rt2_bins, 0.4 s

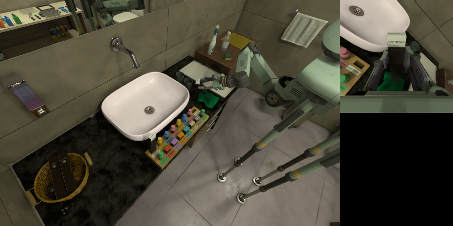R 585 300 210, 77 27 -57, 59 -65 48, 36. Base. Camera 122 962 864, 46 -42 -78, -60 -80 7

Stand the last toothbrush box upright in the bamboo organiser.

0 115 151 134 171 127 89 187 128 128 128
